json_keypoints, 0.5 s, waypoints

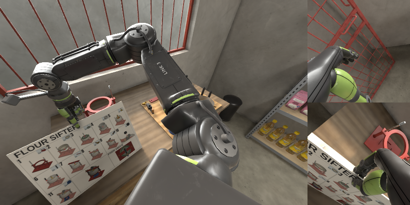R 494 -145 254, -46 11 -88, 86 -21 -47, 0, tips 16 40 124, 25 52 126, 6 52 125, -10 40 59, -21 40 53. L 375 345 415, 1 0 -100, -98 -17 -1, 96, tips 15 12 123, 21 -106 124, 4 -106 125, -13 -107 122, -28 -104 102. Base. Head -58 42. Camera 68 -70 643, 39 -63 -67, -85 -53 0
{"right": {"points": [548.4, -157.9, 359.6, 485.2, -142.7, 258.3, 502.3, -146.9, 248.9], "thumb": [16.0, 40.3, 123.9], "index": [25.1, 52.5, 125.7], "middle": [6.4, 51.7, 124.7], "ring": [-9.6, 39.7, 58.7], "little": [-21.3, 40.2, 53.4]}, "left": {"points": [374.0, 345.3, 534.8, 318.2, 334.9, 414.2, 432.5, 355.1, 415.4], "thumb": [15.0, 12.0, 123.1], "index": [21.1, -105.7, 124.2], "middle": [4.0, -106.2, 125.3], "ring": [-12.6, -106.9, 121.5], "little": [-28.2, -104.4, 102.2]}, "base": [0.0, 0.0, 0.000], "head": [-1.012, 0.733]}

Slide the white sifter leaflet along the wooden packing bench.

{"right": {"points": [543.0, -111.5, 359.1, 477.5, -113.3, 258.1, 495.1, -112.9, 248.6], "thumb": [20.1, 74.2, 106.0], "index": [18.5, 33.8, 116.5], "middle": [4.7, 36.8, 115.0], "ring": [-9.6, 40.7, 57.6], "little": [-21.4, 41.4, 51.3]}, "left": {"points": [374.1, 345.3, 534.8, 318.3, 335.0, 414.1, 432.5, 355.2, 415.4]}, "base": [-0.1, -0.1, 0.000], "head": [-1.009, 0.733]}
